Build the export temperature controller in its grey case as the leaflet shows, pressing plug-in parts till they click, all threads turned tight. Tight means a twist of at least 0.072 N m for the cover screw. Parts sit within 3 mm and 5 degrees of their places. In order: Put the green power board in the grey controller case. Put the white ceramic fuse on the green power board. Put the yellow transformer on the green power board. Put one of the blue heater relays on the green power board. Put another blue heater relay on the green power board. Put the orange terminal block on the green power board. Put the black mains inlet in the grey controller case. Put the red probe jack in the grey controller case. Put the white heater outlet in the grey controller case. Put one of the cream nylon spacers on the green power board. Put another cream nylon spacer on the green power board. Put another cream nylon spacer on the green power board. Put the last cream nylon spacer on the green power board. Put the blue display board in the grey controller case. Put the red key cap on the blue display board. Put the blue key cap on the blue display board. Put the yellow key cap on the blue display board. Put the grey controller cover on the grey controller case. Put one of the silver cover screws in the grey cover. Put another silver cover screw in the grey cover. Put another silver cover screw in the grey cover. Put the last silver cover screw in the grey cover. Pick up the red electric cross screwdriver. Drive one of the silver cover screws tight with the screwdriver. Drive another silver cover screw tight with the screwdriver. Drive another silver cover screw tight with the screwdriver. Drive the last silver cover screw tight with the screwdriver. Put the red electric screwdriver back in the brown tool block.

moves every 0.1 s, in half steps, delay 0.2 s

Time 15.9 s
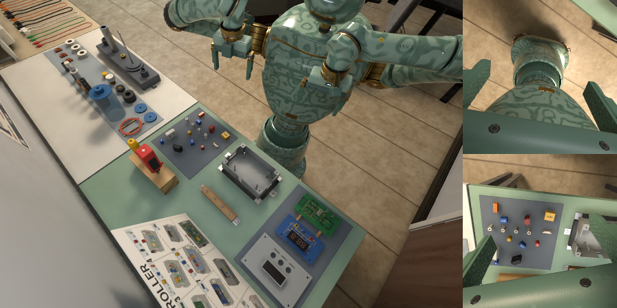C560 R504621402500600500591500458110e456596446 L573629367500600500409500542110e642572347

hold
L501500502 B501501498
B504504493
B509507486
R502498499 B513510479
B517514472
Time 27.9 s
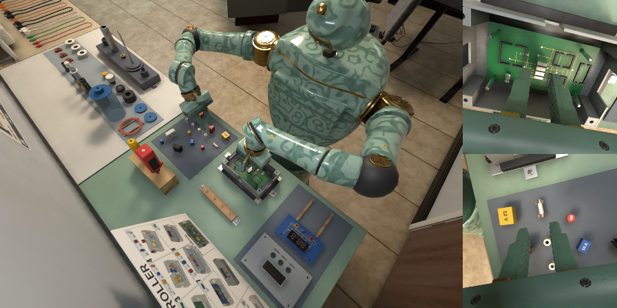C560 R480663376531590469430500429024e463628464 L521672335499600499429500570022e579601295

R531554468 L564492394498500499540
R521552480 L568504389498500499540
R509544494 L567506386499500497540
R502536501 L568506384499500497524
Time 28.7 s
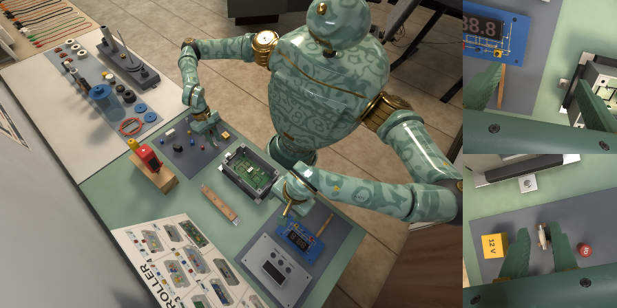C560 R487681369531590469430500429024e462636457 L546665292500600500429500570086e618604280

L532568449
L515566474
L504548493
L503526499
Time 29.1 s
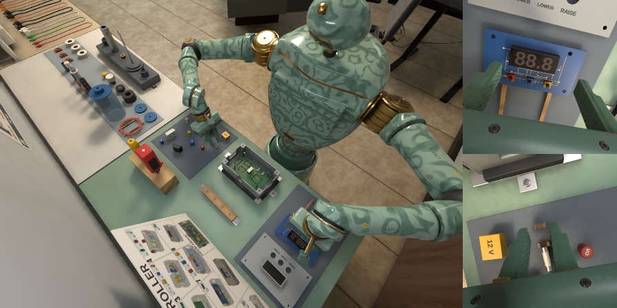C560 R487682369531590469429500429024e462636457 L557674274500600500429500570086e629612278

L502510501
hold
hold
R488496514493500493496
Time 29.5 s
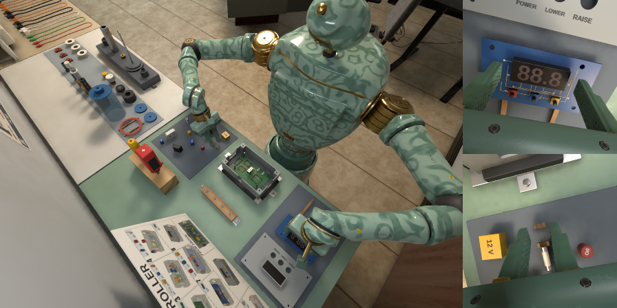C560 R487682369531590469430500429024e462636457 L558681273500600499429501570086e629615278

R475494527487500487500
R474498528487498487500
R481502521491498489500
R491502510494500494500
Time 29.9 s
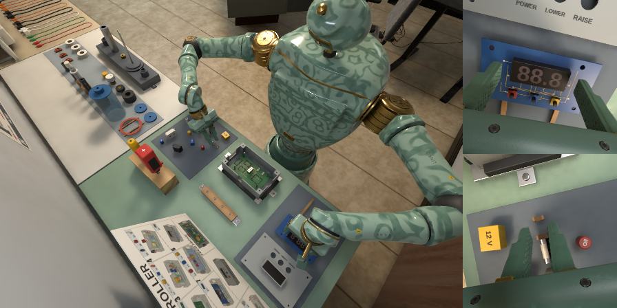C560 R485681371535587465430500429020e464636463 L558681273500600499429501570086e629615278

hold
hold
R502516501
R503530499
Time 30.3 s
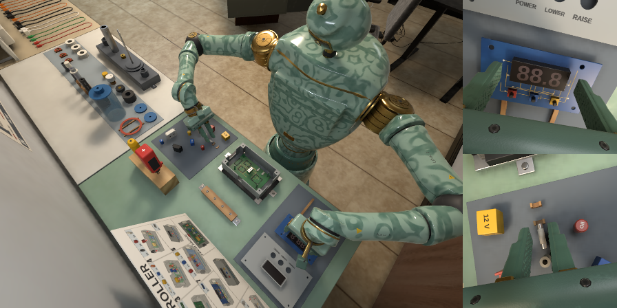C560 R482682374540583461430500428020e465636467 L558681273500600499429501570086e629615278

R503522499
hold
R500500500500500500480
hold
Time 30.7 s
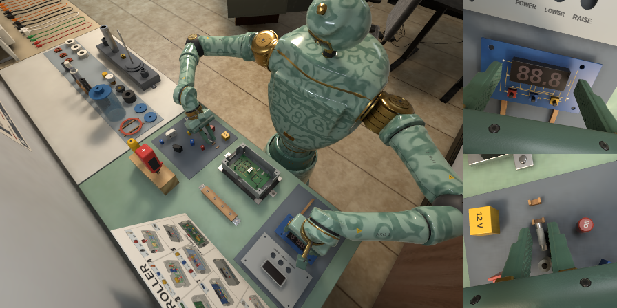C560 R482686374540583461430500428020e465637467 L558681273500600499429501570086e629615278

hold
R502500501
hold
hold
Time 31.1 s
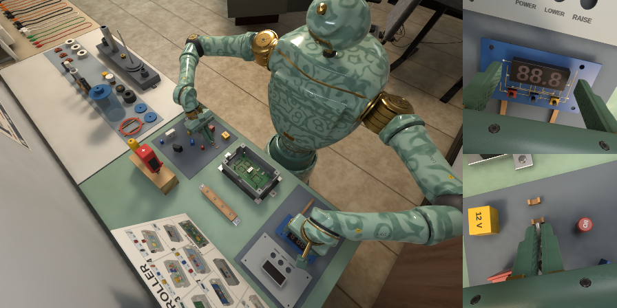C560 R482686374540583461430500428006e465637467 L558681273500600499429501570086e629615278

hold
R502460501
R504420498
R522408486
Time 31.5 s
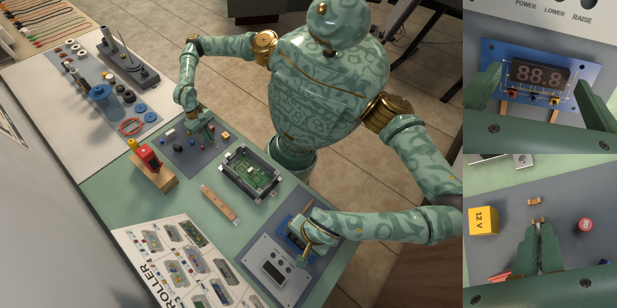C560 R482686374540583461430500428006e465637467 L558681273500600499429501570086e629615278

R546418468502498501500
R568450449504498505500
R584482436504500505500e481500410
R595496431504500505500
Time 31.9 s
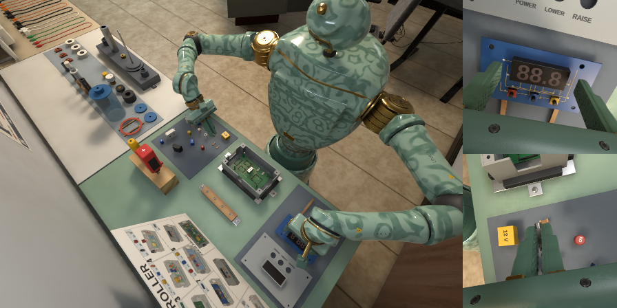C560 R487668371539584462430500428006e463633463 L558681273500600499429501570086e629615278

R595498431504500505500
R595498431504500505500
R595498431504500505500
R592500432504502505500
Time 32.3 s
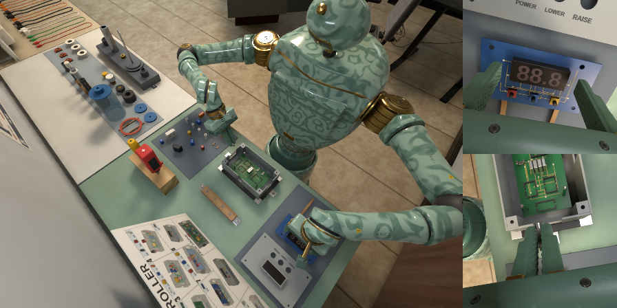C560 R506666356535587466430500428006e460634440 L558681273500600499429501570086e629615278

R587504435503502507500
R566522453
R543540469501500503500
R521548487
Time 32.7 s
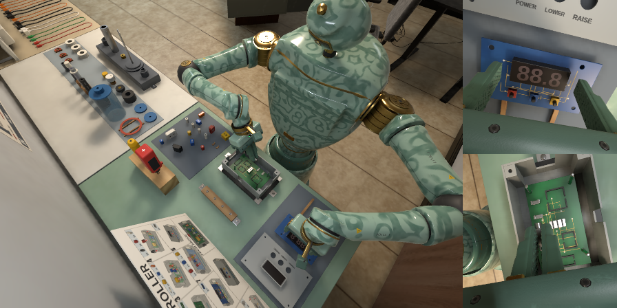C560 R524666342532589468430500429006e465632412 L558681273500600499429501570086e629615278

R505546496
R499538502
R499528502
R501516503
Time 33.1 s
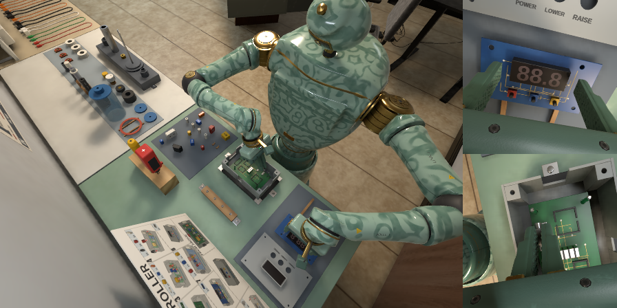C560 R532675336530590469430499429006e469637406 L558681273500600499429501570086e629615278

hold
hold
R500498500
R500500500
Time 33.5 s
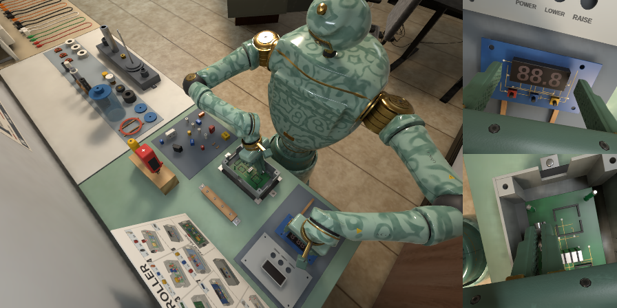C560 R532680336530590469430499429006e469640407 L558681273500600499429501570086e629615278

R501504498
R501510498499502497500
R501512498
R500512500
R500516500
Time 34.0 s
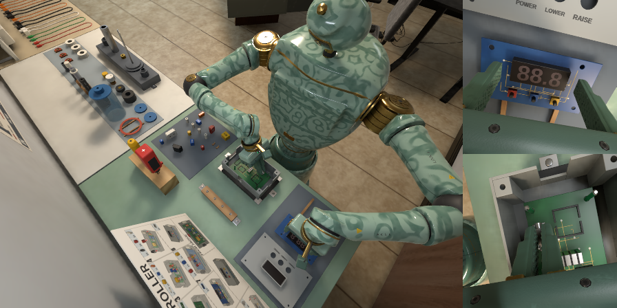C560 R532681336531590469429500429006e469641407 L558681273500600499429501570086e629615278

R500518500
R499516502
R499514502
R499506502
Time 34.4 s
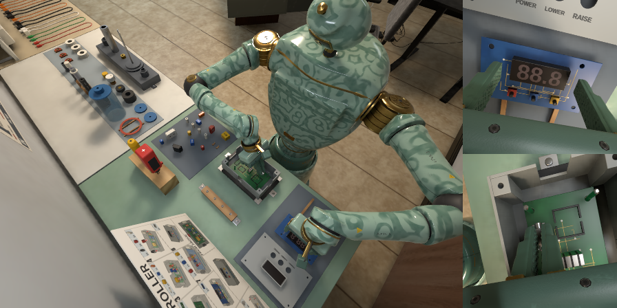C560 R532682336532589468429499429006e469642408 L558681273500600499429501570086e629615278

R500498500
R500496500
hold
hold
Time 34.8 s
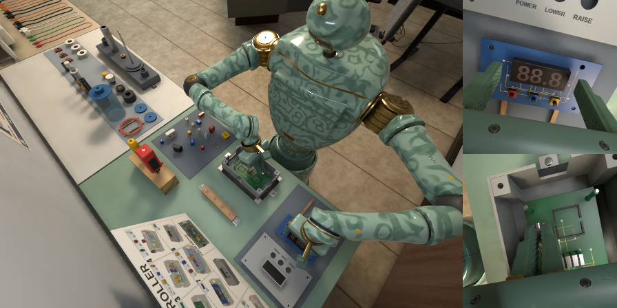C560 R532682336531590469429500429006e469642408 L558681273500600499429501570086e629615278

hold
hold
R499498502500500500510
R499498502500500500506
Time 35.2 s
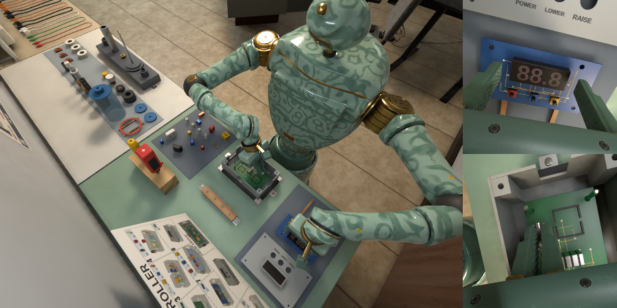C560 R532682336531590469429500429006e469641407 L558681273500600499429501570086e629615278

R502496501
R502484501
R500464500
R500442500
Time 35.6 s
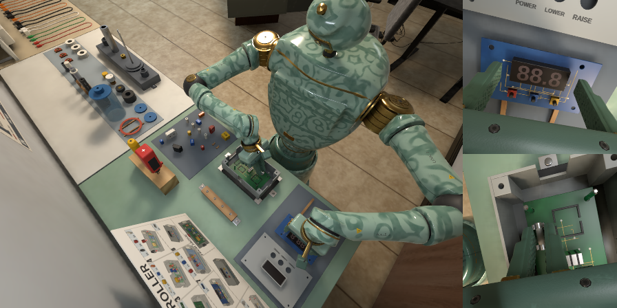C560 R532681336531590469429500429012e469641408 L558681273500600499429501570086e629615278

R498430506502500501500
R477432530507502507500
R453444560513502513500
R434472583518502517500
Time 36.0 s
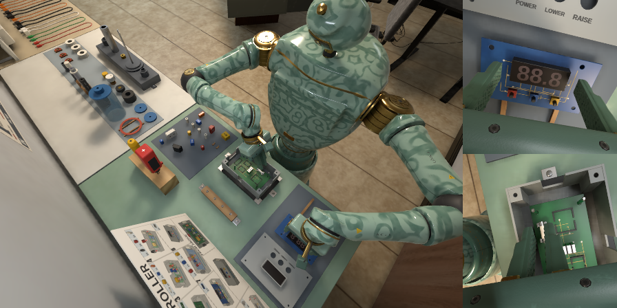C560 R531668337530590470429500429012e468634406 L558681273500600499429501570086e629615278

R424496598523504520530
R418508604524506521500
R418510604524504521500
R421514603523504520500
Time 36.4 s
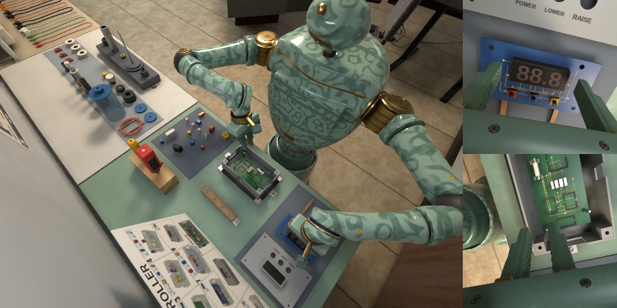C560 R516663356517597482427500432036e462623418 L558681273500600499429501570086e629615278

R425524597523504520500
R446546570516504516500
R469566542510502509500
R487564520
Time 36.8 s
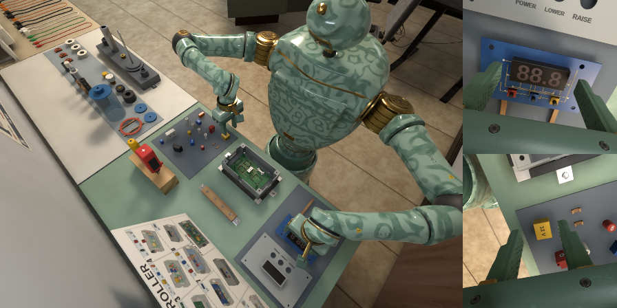C560 R500668377502600496425500434042e460617437 L558681273500600499429501570086e629615278

R496546507
R501524503501500503500
hold
hold
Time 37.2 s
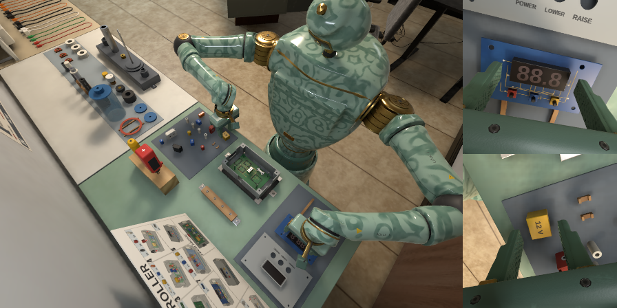C560 R497680381500600500424500435042e459622442 L558681273500600499429501570086e629615278

hold
R499516502
R499532502500502500500
R501524503
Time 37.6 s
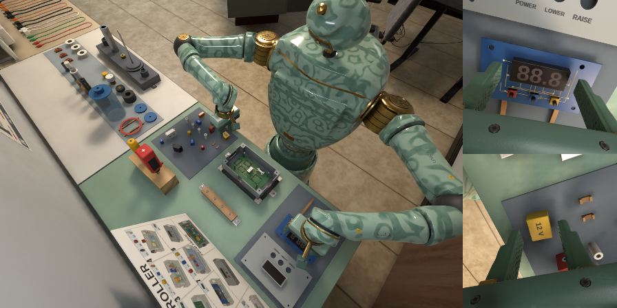C560 R497681381499600500424499435042e459623441 L558681273500600499429501570086e629615278

R502508501
R502502501
hold
R500500500500500500460
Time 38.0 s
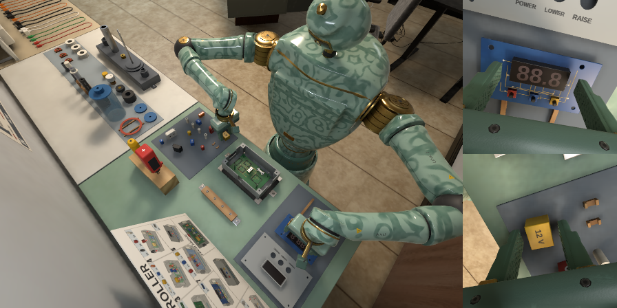C560 R497685381499600500424499435042e459625442 L558681273500600499429501570086e629615278

R500498500500500500460
R502498501500500500470
hold
hold
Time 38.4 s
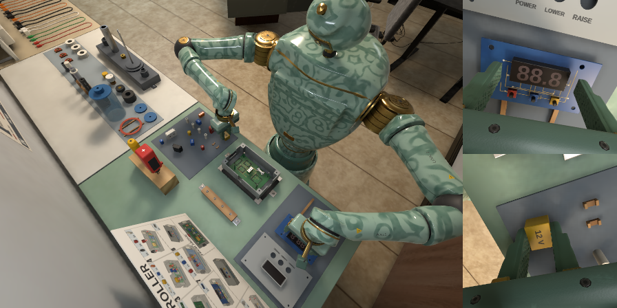C560 R497685381499600500424499435025e459625441 L558681273500600499429501570086e629615278

hold
R500456500
R502416497
R513406480
R526416457501498498500
R541448431501496498500
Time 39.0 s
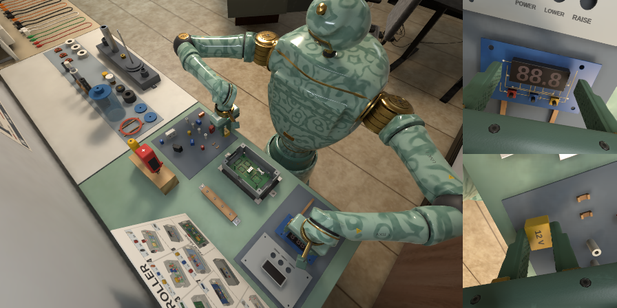C560 R497676381499600500424499435025e459621442 L558681273500600499429501570086e629615278

R552480412500496500500
R556496405499496502500
R559498405498496499500
R558500404498496499500
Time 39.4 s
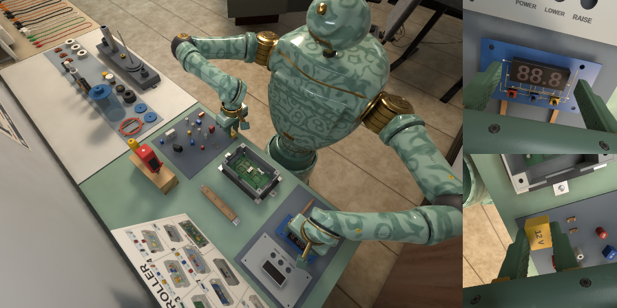C560 R505664366500600501425500434025e462614423 L558681273500600499429501570086e629615278

R558500404497494501500
R556500405
R553504410497496501500e558508421
R540522433
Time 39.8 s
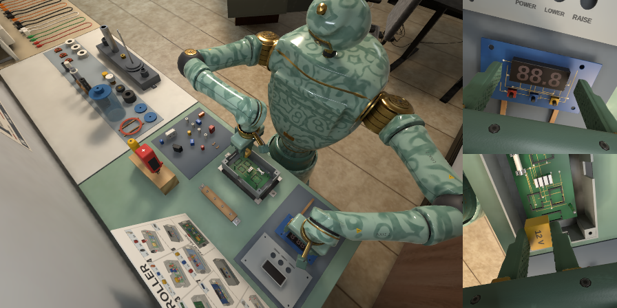C560 R518664345500600501428501431025e472613399 L558681273500600499429501570086e629615278

R526540457
R511548481
R503550495498498499500
R500544500
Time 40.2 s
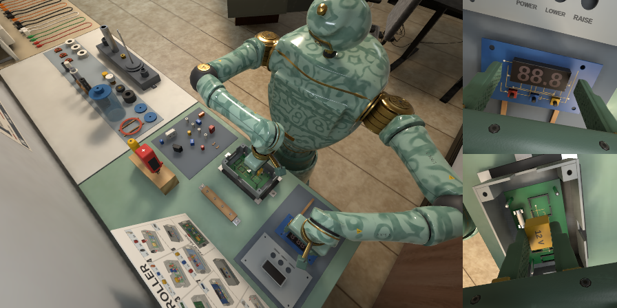C560 R527668330500600501429500430025e482616386 L558681273500600499429501570086e629615278

R499532502
R499518502
hold
hold
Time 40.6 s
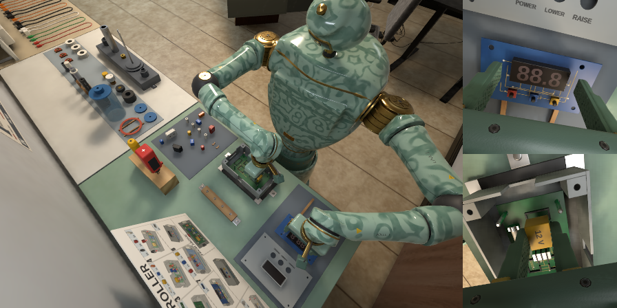C560 R527678329500600500430500429025e482622385 L558681273500600499429501570086e629615278

hold
R502506501499502502500
R503514502
R502514501
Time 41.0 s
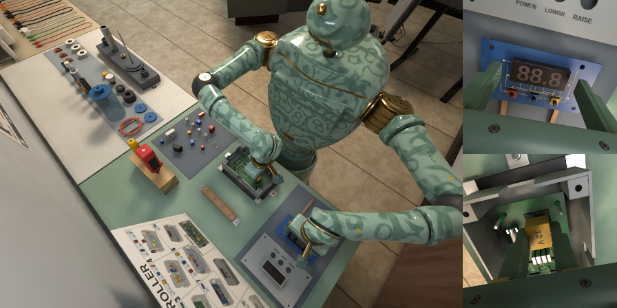C560 R527679329500600500430500429025e482622385 L558681273500600499429501570086e629615278

R502512501
R502512501
R502518501
hold
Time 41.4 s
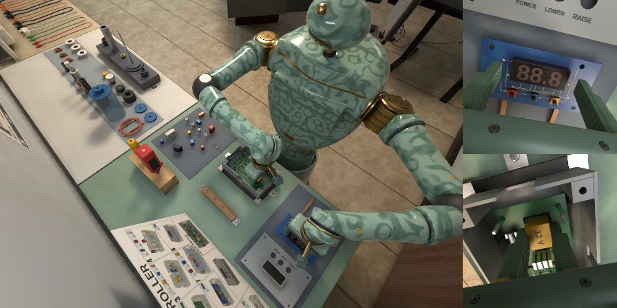C560 R527681329499600500429499430025e482623385 L558681273500600499429501570086e629615278

hold
R500508500
R502500501
R502498501
hold
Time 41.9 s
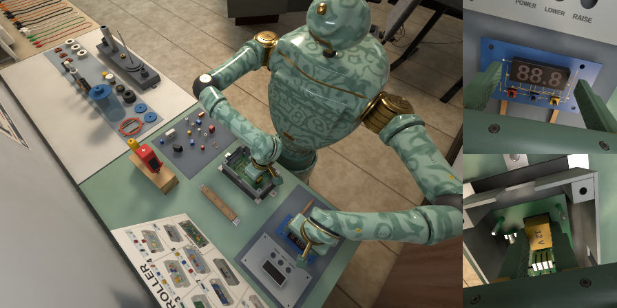C560 R527681329499600500429500430025e482624385 L558681273500600499429501570086e629615278

hold
hold
R500498500500500500510
R500498500500500500505
R499496502
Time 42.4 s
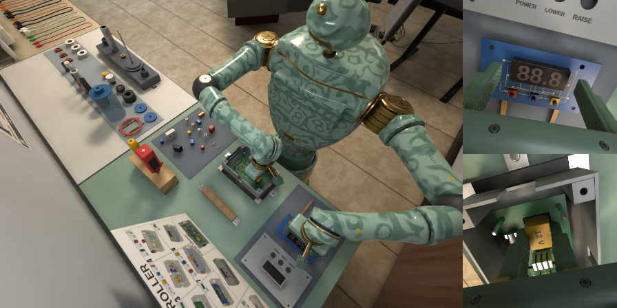C560 R527681329499600500429500430025e482623385 L558681273500600499429501570086e629615278

R501484503
R502466501
R502448501
R495434504
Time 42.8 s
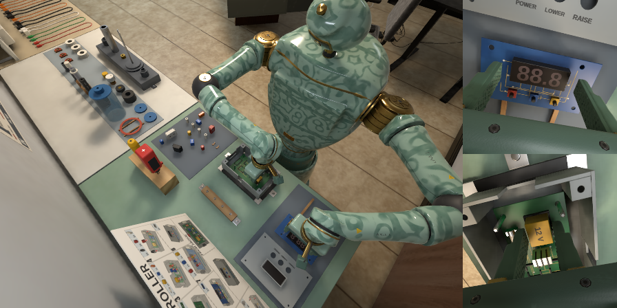C560 R527679329499600500429500430030e482622385 L558681273500600499429501570086e629615278

R469434520500508500500
R443442539500518500500
R420468555501524498500e446490570
R407492563501528498503e441506583
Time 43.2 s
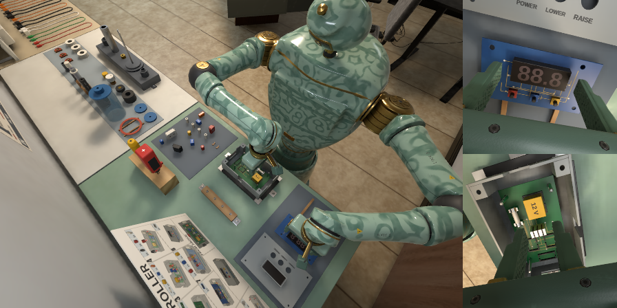C560 R524667331499600500427499431030e480614388 L558681273500600499429501570086e629615278

R399504567502528501500e444510590
R398506569502530501500
R399506567502530501500
R399504567502530501500
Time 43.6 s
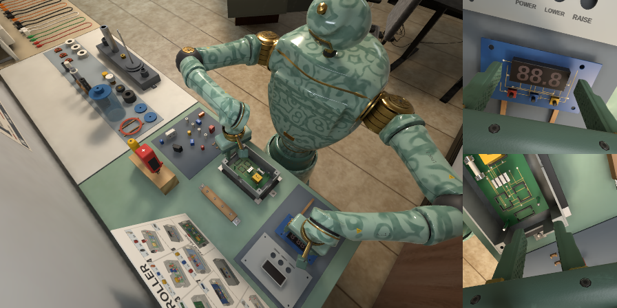C560 R502663346500600499414499449033e468613406 L558681273500600499429501570086e629615278

R398504569500530500500 L502498501
R399506567500528500500
R402512567502528501500
R410522562502528501500
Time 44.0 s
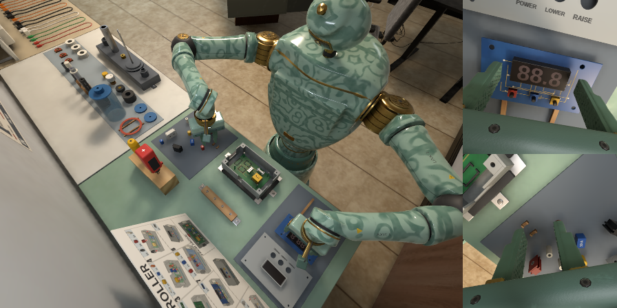C560 R480664361500600499404500470033e461615428 L558681273500600499429501570086e629615278

R433546546502520501500
R462564525502510501500
R483562510502506501500
R497548505
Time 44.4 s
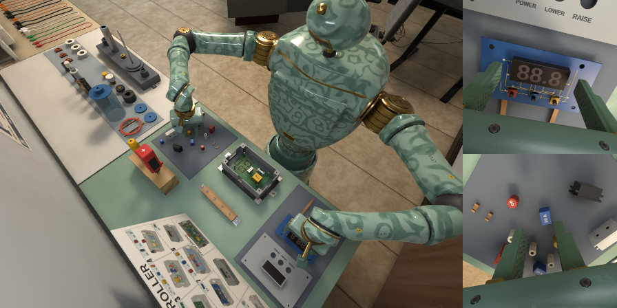C560 R463672372500600499401500487033e460618444 L558681273500600499429501570086e629615278

R502526501
hold
hold
hold
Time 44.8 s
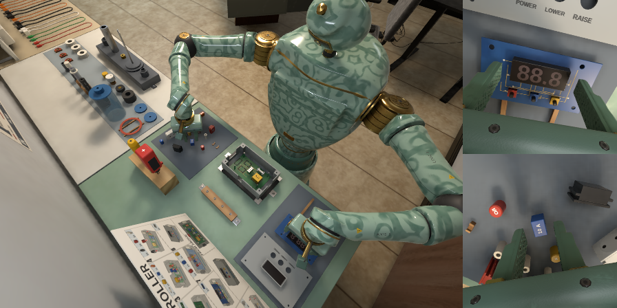C560 R462680373500600500401500489033e459623445 L558681273500600499429501570086e629615278

R501516503498498499500
R501532503
R502526501
R502510501
hold
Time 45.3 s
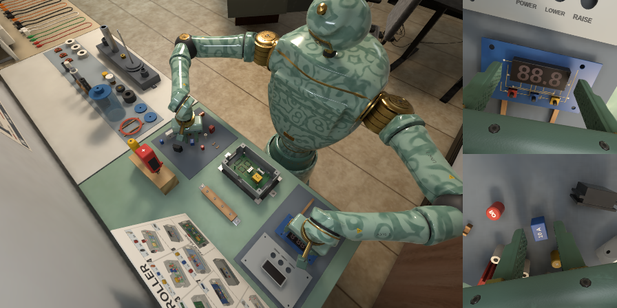C560 R462684373500600499401500488033e459625445 L558681273500600499429501570086e629615278

hold
R500500500500500500467
hold
hold
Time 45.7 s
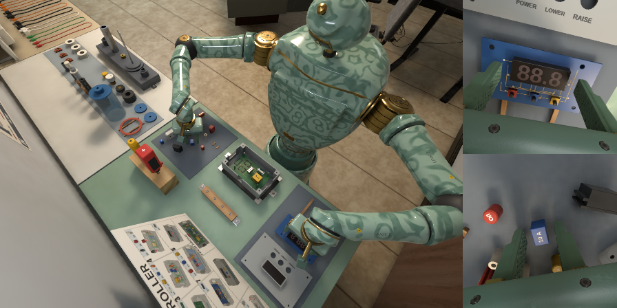C560 R462685373500600499401500488033e459626445 L558681273500600499429501570086e629615278

hold
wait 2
R502456501
R504414498500498500500
R522404488500492500500
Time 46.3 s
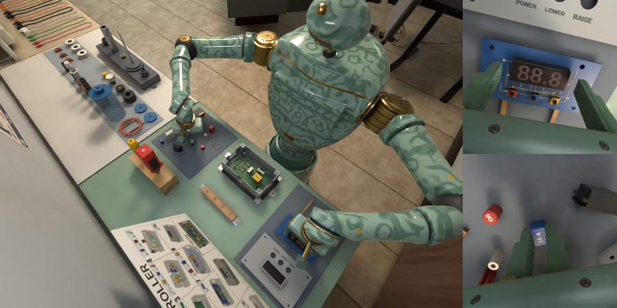C560 R462686373500600499401500488015e459626445 L558681273500600499429501570086e629615278

R544416474502484501500
R571450456502474501500
R588482444500468500500
R595496441500466500500
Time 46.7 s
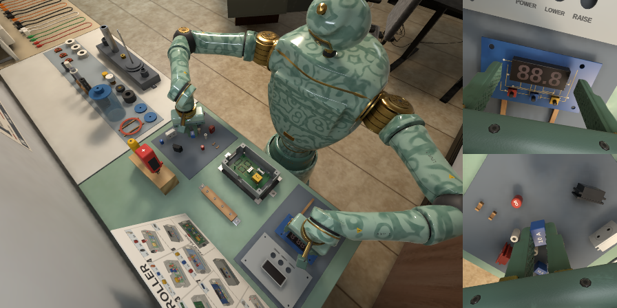C560 R467667370500600499402499482015e460617442 L558681273500600499429501570086e629615278

R598498441499464497500
R598500441499464497500
R596500439498464499500
R595500441498466499500
